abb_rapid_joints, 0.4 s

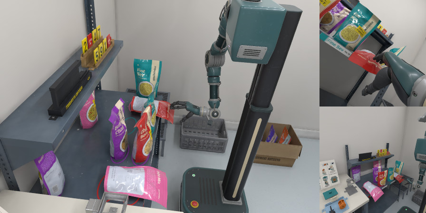R joints 8 30 -107 57 -79 -99 154, 279 -186 -12, 83 0 -56, 56 2 83, 96, tips 15 -12 123, 21 106 124, 4 107 125, -13 107 122, -27 102 104. Torso joints 790. Base. Camera 317 1054 850, 5 -83 -55, -99 -9 5
MoveAbsJ [7.7,30.3,-106.9,57.1,-79.3,-99.2,153.7], vmax, fine, tool0;
g_MoveTo 96.0;
Set_thumb [14.8,-12.0,123.0];
Set_index [21.0,105.8,124.1];
Set_middle [3.6,106.6,124.7];
Set_ring [-12.6,106.9,122.0];
Set_little [-27.3,101.9,103.6];
Set_torso [789.6];
Set_base [0.0,0.0,0.0];

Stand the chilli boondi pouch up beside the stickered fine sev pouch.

MoveAbsJ [7.8,30.4,-106.9,57.2,-79.1,-99.0,153.6], vmax, fine, tool0;
Set_thumb [14.9,-12.1,122.6];
Set_index [20.9,106.2,123.6];
Set_middle [3.6,106.7,124.7];
Set_little [-27.9,104.3,102.0];
Set_base [0.0,0.2,0.0];
